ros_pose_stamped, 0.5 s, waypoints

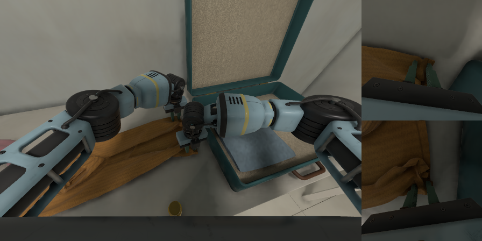R 454 -44 17, 0 -1 -100, 34 -94 1, 23. L 640 27 17, 0 0 -100, 35 -94 0, 24. Base. Head 0 49. Camera 194 0 501, 66 0 -75, 0 -100 0
right_pose: {position: {x: 0.4544, y: -0.0437, z: 0.0173}, orientation: {x: 0.985, y: 0.172, z: -0.003, w: 0.006}}
right_gripper: {position: 0.0232}
left_pose: {position: {x: 0.6400, y: 0.0270, z: 0.0169}, orientation: {x: -0.984, y: -0.177, z: 0.000, w: 0.000}}
left_gripper: {position: 0.0236}
base: {forward: 0.0000, left: 0.0000, turn_left: 0.000}
head: {pan: -0.001, tilt: 0.850}

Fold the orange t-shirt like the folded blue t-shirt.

right_pose: {position: {x: 0.4533, y: -0.0387, z: 0.0140}, orientation: {x: 0.985, y: 0.172, z: 0.000, w: 0.005}}
right_gripper: {position: 0.0083}
left_pose: {position: {x: 0.6390, y: 0.0321, z: 0.0138}, orientation: {x: -0.984, y: -0.178, z: 0.003, w: 0.003}}
left_gripper: {position: 0.0078}
base: {forward: 0.0000, left: 0.0002, turn_left: 0.000}
head: {pan: -0.001, tilt: 0.852}
